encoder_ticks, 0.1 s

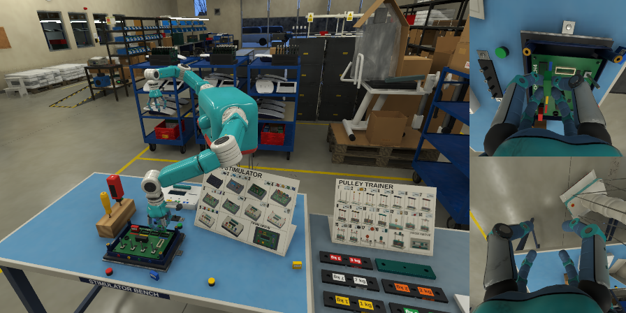R joints 94 92 -75 118 -67 94 129, 362 -361 323, -1 0 -100, -13 99 0, 61, tips 0 -37 123, 37 0 123, 0 37 123, -37 0 123. L joints 53 84 -70 88 -86 70 125, 433 519 87, 0 -1 -100, -33 95 -1, 13, tips 0 12 121, 14 0 122, 0 -14 122, -14 0 122. Torso joints 557. Base. Camera 383 1369 800, -26 -85 -45, -95 31 -2
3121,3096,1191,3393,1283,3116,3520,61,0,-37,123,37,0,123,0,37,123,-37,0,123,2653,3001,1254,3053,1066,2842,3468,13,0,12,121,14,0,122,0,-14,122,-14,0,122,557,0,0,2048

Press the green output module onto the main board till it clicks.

3122,3097,1191,3394,1284,3117,3522,61,0,-37,123,38,0,124,0,37,123,-38,0,123,2678,2934,1254,3010,1044,2856,3449,0,0,-15,99,-25,0,84,0,25,84,25,0,84,557,0,0,2048
